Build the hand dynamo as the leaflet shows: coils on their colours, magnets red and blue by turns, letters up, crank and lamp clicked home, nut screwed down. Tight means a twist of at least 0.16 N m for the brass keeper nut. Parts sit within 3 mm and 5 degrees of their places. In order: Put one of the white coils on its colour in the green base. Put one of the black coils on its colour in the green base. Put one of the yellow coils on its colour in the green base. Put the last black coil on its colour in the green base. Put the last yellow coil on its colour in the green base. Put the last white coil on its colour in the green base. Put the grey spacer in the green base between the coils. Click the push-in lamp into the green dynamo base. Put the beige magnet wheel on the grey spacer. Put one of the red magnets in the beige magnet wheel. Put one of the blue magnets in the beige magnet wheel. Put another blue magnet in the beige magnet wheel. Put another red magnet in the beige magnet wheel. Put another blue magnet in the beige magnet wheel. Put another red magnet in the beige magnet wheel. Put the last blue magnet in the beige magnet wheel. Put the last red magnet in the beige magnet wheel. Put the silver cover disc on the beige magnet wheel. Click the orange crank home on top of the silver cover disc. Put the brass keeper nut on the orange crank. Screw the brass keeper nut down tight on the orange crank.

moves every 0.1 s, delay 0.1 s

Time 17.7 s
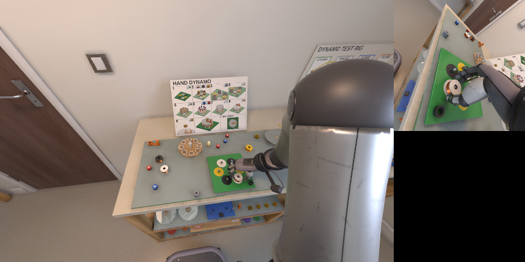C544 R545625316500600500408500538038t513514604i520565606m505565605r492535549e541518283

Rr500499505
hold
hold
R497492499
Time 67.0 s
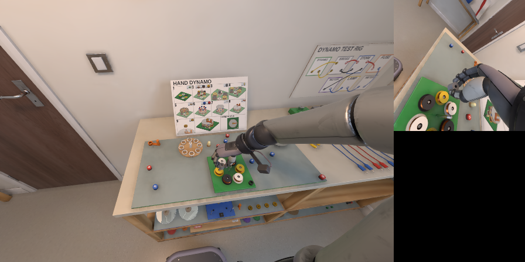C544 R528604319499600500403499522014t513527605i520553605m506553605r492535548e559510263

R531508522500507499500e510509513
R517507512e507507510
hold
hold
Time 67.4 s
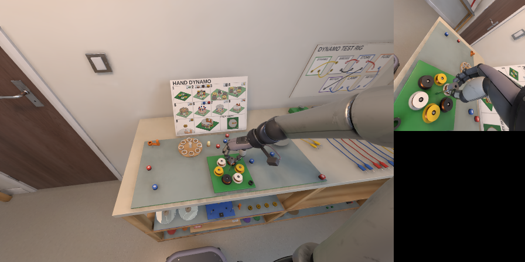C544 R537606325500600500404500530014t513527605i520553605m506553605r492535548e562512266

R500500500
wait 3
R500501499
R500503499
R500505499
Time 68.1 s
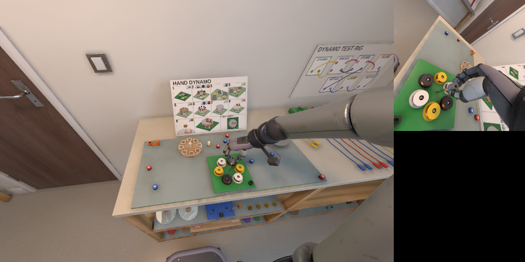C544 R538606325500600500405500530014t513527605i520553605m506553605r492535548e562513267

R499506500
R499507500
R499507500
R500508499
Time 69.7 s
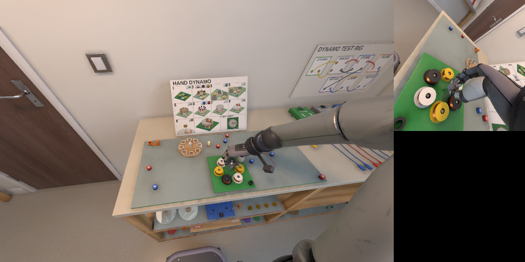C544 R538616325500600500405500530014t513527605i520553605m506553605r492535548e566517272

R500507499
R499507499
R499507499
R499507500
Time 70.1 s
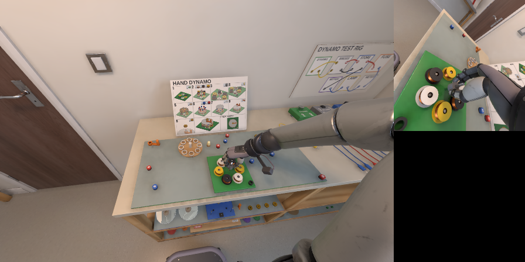C544 R538619325500600500405500530014t513527605i520553605m506553605r492535548e568518274

R499507500
R499507500
R499507499
R499508499
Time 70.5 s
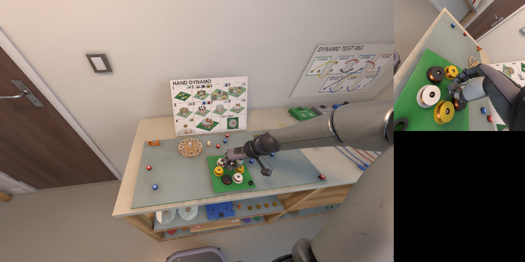C544 R538621325500600500405500530014t513527605i520553605m506553605r492535548e569520275

R499508499e501504506
R499507500t501507498m499496499
R499505500t500503499i500498499m500498499
Rt500499500i500501500m501500500
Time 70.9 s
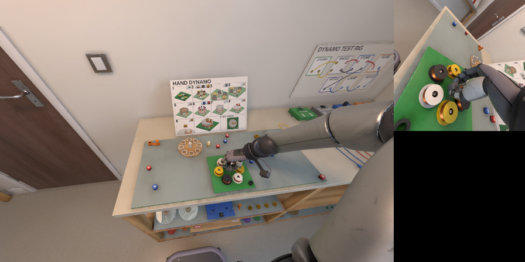C544 R538624325500600500405500530014t513526605i520553605m505553605r492535548e569521277

Rt500499500i500502500m501502500
Rt500498500i500503500m500503500
Rt500497500i500504500m500504500
Rt500497500
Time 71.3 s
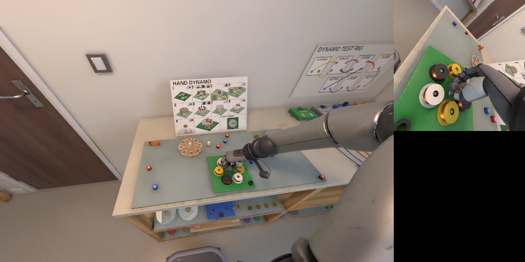C544 R538624325500600500405500530019t513524605i520556605m506556605r492535548e570522277

Rt500497500m500502500r500499503
Rm499501500r500499505
hold
Rr500499504
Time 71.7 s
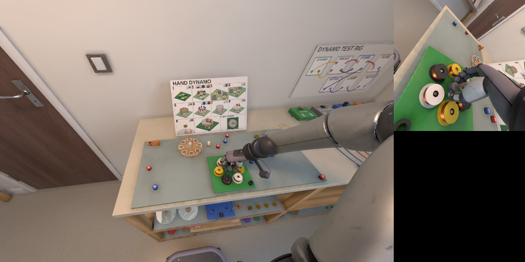C544 R538624325500600500405500530025t513521605i520558605m506558605r492534552e570522277

hold
Rr500500502
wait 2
R499493500
R497485504500502500500i500499500m500499500
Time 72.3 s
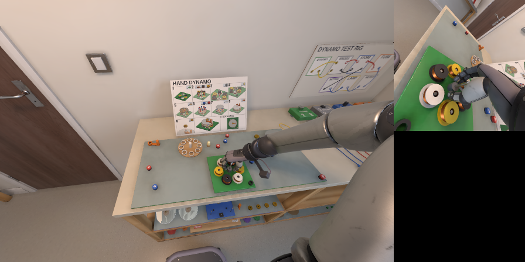C544 R538624325500600500405500530025t513521605i520558605m505558605r492534555e570522277

R491478516500507500500
R483476530500513500500
R475479545500518500500
R470485553500522500500e464500519
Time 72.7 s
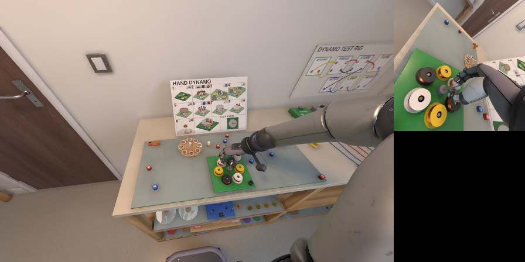C544 R535618331500600500407500537024t513521605i520557605m505557605r492534555e566519277

R467492558500524500500e461506525
R466497559501525500500e458510527
R467502558501525500500
R469507554501523500500
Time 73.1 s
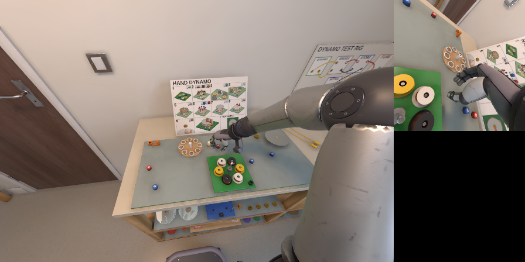C544 R525615349501600499420501559024t513521605i520557605m505557605r492534555e554520283

R475511542501518500500
R482512529501513501500
R490510516
hold
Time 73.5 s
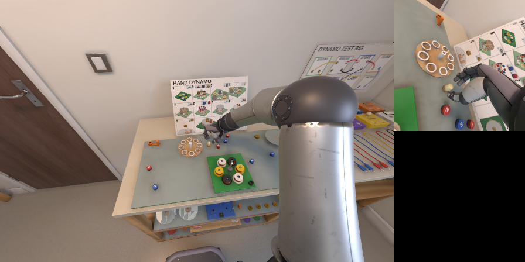C544 R518619362500600499433501574024t513521605i520557605m505557605r492534555e543525291

hold
hold
hold
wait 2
R500499499
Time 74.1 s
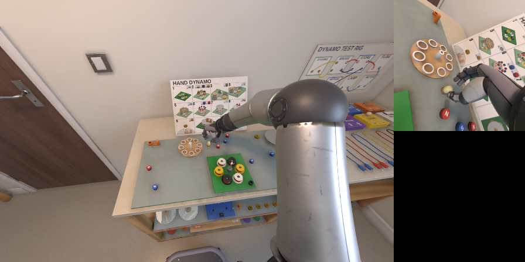C544 R517620363500600500434500575024t513521605i520557605m505557605r492534555e543527292

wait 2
R500507499
R500515499t500503500i500498500m500498500
R500518499t500505499i500499500
R500514499t500502500i500498500
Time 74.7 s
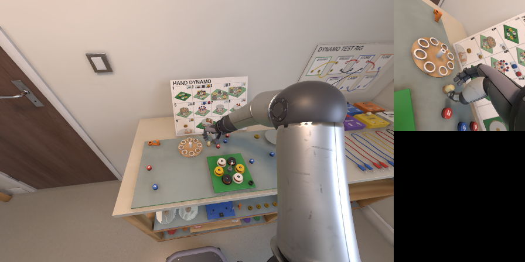C544 R517622363500600500434500575022t513522605i520556605m505556605r492534555e544528293

Rt500504499m500498499
Rt500499500i500501500m501500500
R499500499i500499500m500500501
Rt500502500i500496500m500497500
Rm500495500
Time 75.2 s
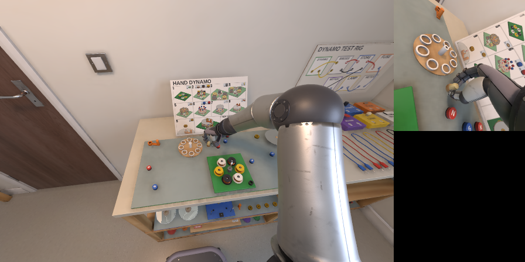C544 R517625363500600500434500575019t513524604i520556605m506555605r492534555e546530295

Rt500504500i500495500m500494500
Rt500503500i500495500m500495500
Rt500498500i500495500
Rt500502499i499499499m500499499
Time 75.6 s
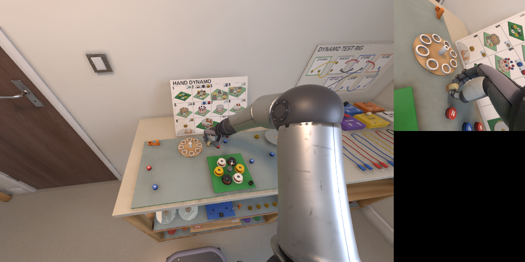C544 R517625363500600500434500575012t513526604i520551605m505550606r492534555e546530295

Rt500508498i499499499m500498498r500500498
Rt501510497i499499499m500498498
R499498499t501509498i499497499m500497499r500500497
R499492499t501507498
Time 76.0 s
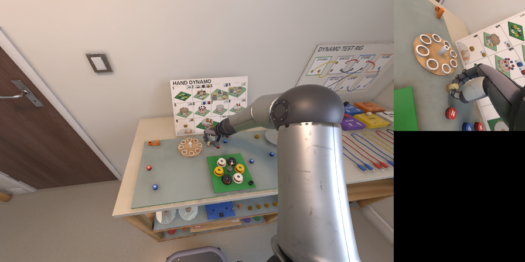C544 R517625363500600500434500575010t513527604i520550605m506550605r492534554e546530295

R501484497m499496499r500500498
R509477486500501499500r500500498
R519473472e510473473
R530476459500502500500r500500498e524470465
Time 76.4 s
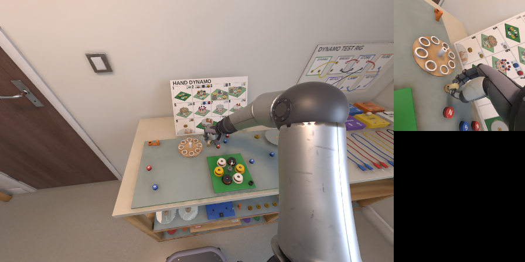C544 R518622362500600500434500575010t513528604i520551605m505550605r492534551e545527293

R537482450500502500500
R540488445500502500500r500500498
R541493443
R540496443499502500500
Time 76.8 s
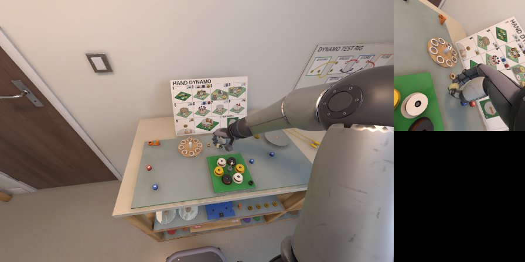C544 R529615349500600501436500577010t513528604i519551605m505549605r492534549e555519281

R540498443t500506498r500501499
R538501445e525490457
R535503447499501500500e496485468
R534505450e474482480
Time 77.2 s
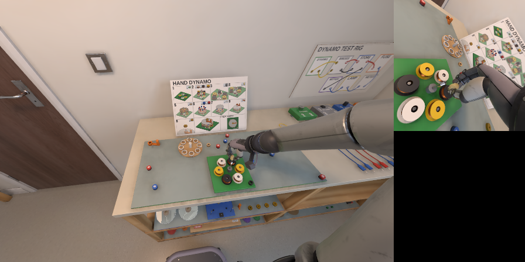C544 R542615331500600500437500578010t513528604i519551605m505549605r492535548e568515267

R535506452500502499500i500496499r500501499e465483489
R531508459e472489497
R525510468e482495504
R516509480500501500500e490499507
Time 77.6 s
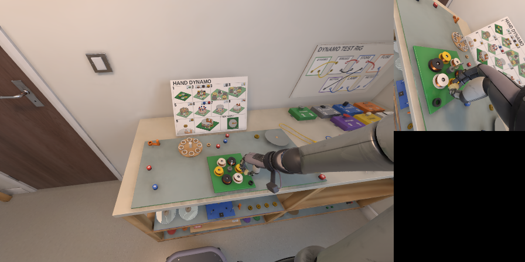C544 R553617316500600500438500579010t513528604i520550605m505549605r492536547e561510261

Re495501506
R502503496
hold
hold
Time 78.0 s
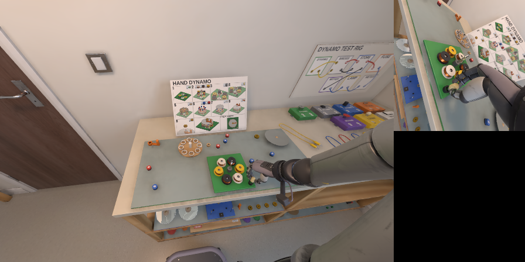C544 R557619311500600500439499579010t513528604i520550605m505549605r492536547e559510263

hold
hold
hold
R499499501
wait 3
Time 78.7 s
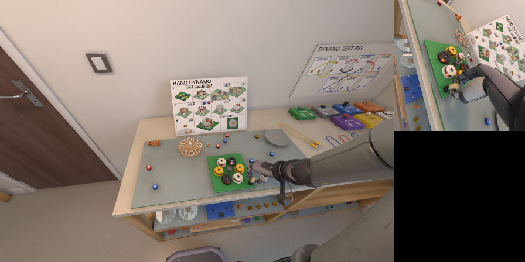C544 R557619311500600500439500579010t513528604i520550605m505549605r492536547e559510263

hold
R499500500
R499502500e496501506
R499504500e495502509
R499506500e495503511
R499506500e498503510
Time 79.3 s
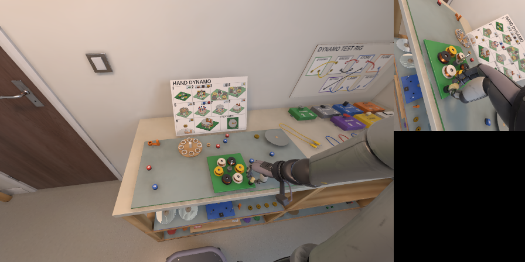C544 R557620311500600500439500579010t513528604i520550605m505549605r492536547e558510264

R500507500e499504510
R500507500e499504510
R500507500e499504510
hold
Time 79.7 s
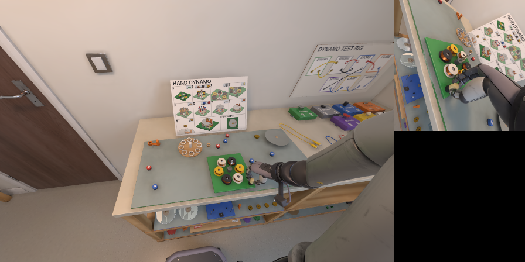C544 R557622311500600500439500579010t513528604i520550605m505549605r492536547e557511267

hold
hold
R499501500
hold
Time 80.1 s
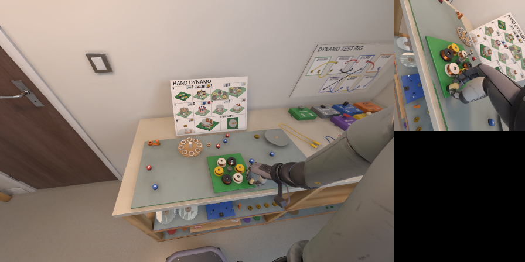C544 R557623311500600500439500579010t513527604i520550605m505549605r492536547e557512269

hold
R499499500e496500503
R499498500e492499504
Rt499507498i499495498e491499504
Rt499505499i499497499m500498499
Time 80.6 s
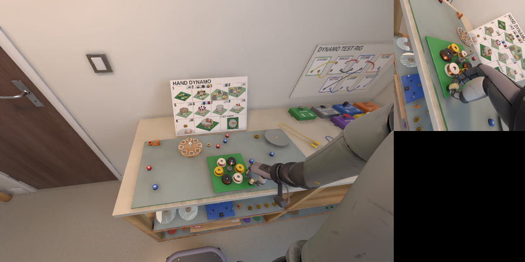C544 R557623311500600500439500579010t513527604i520550605m505549605r492536547e556512270

Rt500502500i500499500m500499500
Rt500499500i500501500m500501500
Rt501498500i500502500m500502500
Rt500497500i500504500m500504500
Rt500497500i500504500
